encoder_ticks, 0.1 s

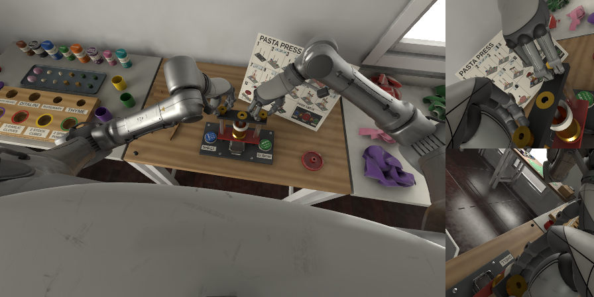R joints 42 42 -46 118 86 -79 -41, 495 -75 1050, 1 -1 -100, -36 93 -1, 26, tips 15 30 133, 26 71 135, 7 73 135, -11 44 67. L joints 27 34 -48 133 27 -85 33, 494 69 1050, -1 0 -100, -77 63 1, 26, tips 15 -31 133, 26 -72 135, 7 -73 135, -11 -44 65. Torso joints 906. Base. Head 9 66. Camera 114 9 1581, 40 6 -91, 15 -99 0
2531,2520,1528,3389,3027,1151,1580,26,15,30,133,26,71,135,7,73,135,-11,44,67,2351,2436,1507,3565,2357,1085,2426,26,15,-31,133,26,-72,135,7,-73,135,-11,-44,65,906,0,0,2048,2146,2797

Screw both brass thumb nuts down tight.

2608,2472,1498,3282,3167,1012,1295,25,15,32,134,26,74,135,7,72,135,-11,44,71,2325,2326,1470,3548,2120,902,2654,22,15,-32,134,25,-68,135,7,-70,135,-11,-43,71,907,0,0,2048,2146,2797
